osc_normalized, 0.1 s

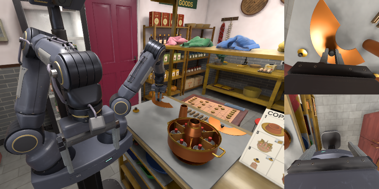R 375 -39 1172, 0 0 -100, 0 -100 0, 110. L -55 606 981, -1 0 -100, 92 39 0, 21. Base. Camera 664 -105 1458, -73 56 -40, 61 79 -1

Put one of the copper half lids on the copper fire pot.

[0.000, 0.000, 0.000, 0.000, 0.000, 0.000, -1.00, 0.120, -0.066, 0.059, -0.001, -0.003, 0.021, 0.84, 0.000, 0.000, 0.000]
